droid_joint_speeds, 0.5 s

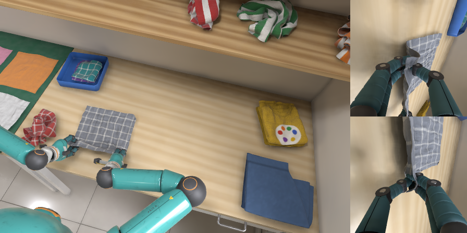R joints 101 68 -87 141 32 -78 103, 481 -123 827, 66 13 -74, 74 3 67, 0, tips 0 -1 144, 12 3 147, -12 4 148. L joints 96 57 -80 138 32 -91 -75, 482 93 826, 68 -7 -73, 73 3 68, 0, tips 0 4 145, 12 -2 146, -12 -2 147. Torso joints 380. Base. Camera 111 -402 1842, 53 8 -84, 25 -97 6

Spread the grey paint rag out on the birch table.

[-0.06, -0.02, -0.02, 0.07, -0.05, -0.06, 0.05, 1.00, 0.000, 0.000, 0.000, 0.000, 0.000, 0.000, 0.000, 0.000, 0.000, -0.05, -0.03, -0.03, 0.06, -0.05, -0.05, 0.05, 1.00, 0.000, 0.000, 0.000, 0.000, 0.000, 0.000, 0.000, 0.000, 0.000, 0.000, 0.000, 0.000, 0.000]
